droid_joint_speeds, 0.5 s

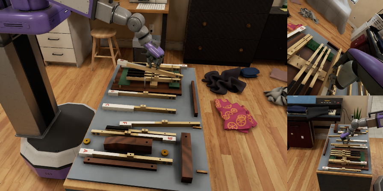R joints 8 73 53 0 -43 -2, 641 -69 142, -12 0 -99, 99 -11 -12, 3, tips 16 31 122, 15 64 122, 7 33 70, -8 28 64, -17 31 56. Torso joints 688. Base. Camera 697 -987 663, -9 79 -61, 99 12 0

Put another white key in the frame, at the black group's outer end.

[-0.01, -0.07, 0.003, 0.12, 0.06, -0.24, 1.00, 0.000, 0.000, 0.000, 0.000, 0.000, 0.000, 0.000, 0.000, 0.000, 0.000, 0.000, 0.000, 0.000, 0.000, 0.000, 0.000, 0.000, 0.000, 0.000]
